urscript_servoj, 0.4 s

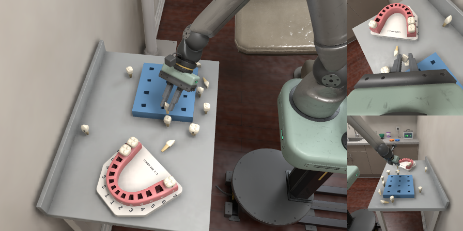R joints 18 23 19 123 -115 -32 -119, 520 118 126, 30 58 -76, 88 -47 0, 18. Torso joints 540. Base. Camera 428 694 904, 7 -57 -82, -99 -13 0
servoj([0.3179, 0.3984, 0.3379, 2.1539, -2.0137, -0.5547, -2.0794])
rq_move(213)
set_torso([0.540])
set_base([0.000, 0.000, 0.0000])

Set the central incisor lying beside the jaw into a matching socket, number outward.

servoj([0.1073, 0.5584, 0.3207, 1.8833, -2.2424, -0.6463, -1.9084])
rq_move(221)
